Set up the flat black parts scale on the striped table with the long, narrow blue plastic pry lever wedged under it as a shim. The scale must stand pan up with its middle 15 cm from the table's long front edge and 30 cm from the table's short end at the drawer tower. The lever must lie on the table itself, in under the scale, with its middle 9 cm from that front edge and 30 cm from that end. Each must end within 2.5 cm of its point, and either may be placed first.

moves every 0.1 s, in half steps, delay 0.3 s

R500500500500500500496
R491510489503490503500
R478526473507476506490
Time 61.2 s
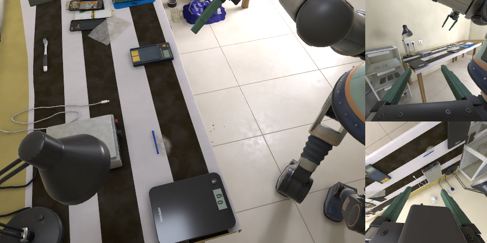C556 R506627409437573474486457411080e559580353 L631660300406507533533503594080e723692331

R467546462509468507500
R458562455510466507485
R456572455510466509500
R458578455510464509491
R462578458510466509500
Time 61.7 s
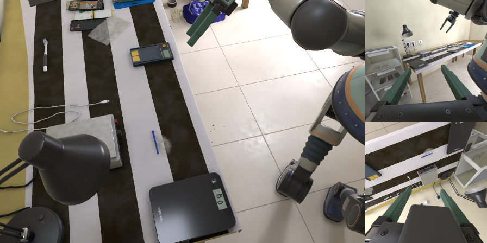C556 R501634403439572467504461408072e557582353 L631660300406506533533503594080e723692331

R464580459510466507495
R465584461510464507500
R465584463510464509494
R466584464510466509500
R471586463510466509494
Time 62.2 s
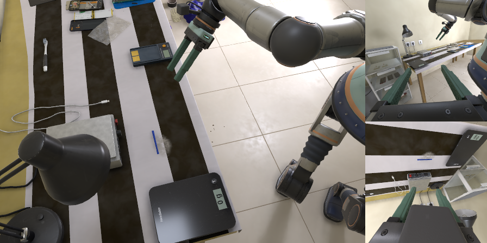C556 R490655390447572454538471412053e550592354 L631660300406507533533503594080e723692331

R472586465510466509500
R472588467510466507500
R474588466510464507500
R476588466510464509500
R479586469508466508500
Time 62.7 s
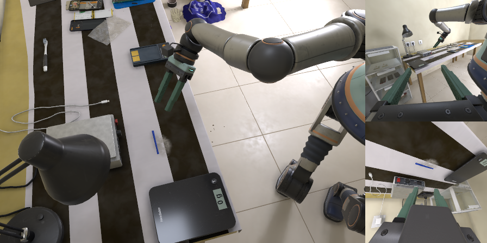C556 R481679380458572445567483427041e543607357 L631660300406507533533503594080e723692331

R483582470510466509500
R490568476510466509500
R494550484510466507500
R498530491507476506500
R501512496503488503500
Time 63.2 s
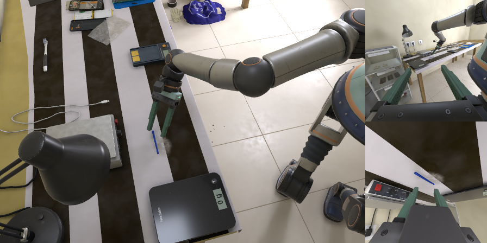C556 R475702372472575440588495453041e539624361 L631660300406507533533503594080e723692331

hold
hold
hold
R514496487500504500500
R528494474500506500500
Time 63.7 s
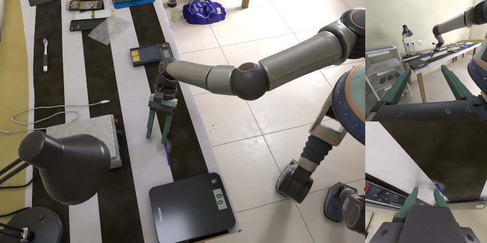C556 R475707370478577439594500466041e538631364 L631660300406507533533503594080e723692331

R537496465500506500500
R537500463500504500500
R532504467500504500500
R523504477500506500500
R511502491
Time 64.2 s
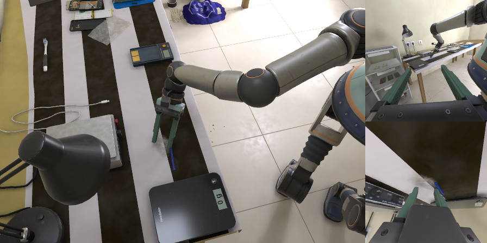C556 R481707364476576440593500463041e541629357 L631660300406507533533503594080e723692331

hold
R500500500
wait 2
R504502499e500496500
R507504496e501494498
R508504494
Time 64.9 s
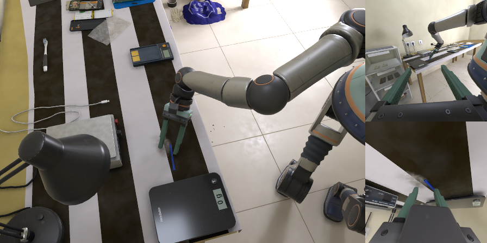C556 R485707360474576441592500460041e545627351 L631660300406506533533503594080e723692331

R508502492
R508502492
R510504494
R509504496
R508504494
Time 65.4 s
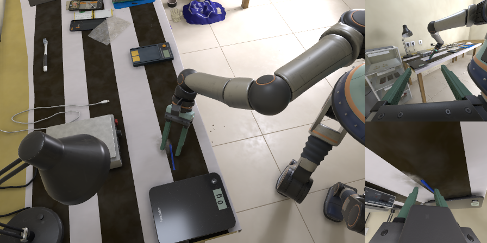C556 R487708359474576441592500460041e546626350 L631660300406506533533503594080e723693331

R506506493
R505508495
R502508499
R502510501
R500512500
